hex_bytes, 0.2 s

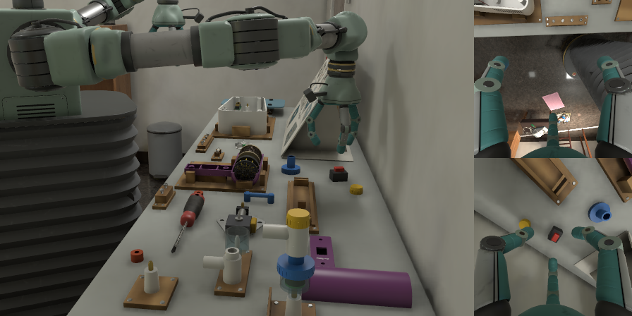R 226 297 1046, -1 100 0, -9 0 100, 69, tips 0 -43 147, 37 21 147, -37 21 147. L -193 152 1407, 0 100 0, 37 0 -93, 142, tips 0 82 147, 71 -41 147, -71 -41 147. Base. Camera 396, 0 31 95, 100 -1 0

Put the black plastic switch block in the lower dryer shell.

7B58088E97FA8047F183B8008008008008008008008008008017FA801800800800000800800800800800800800800800800800800
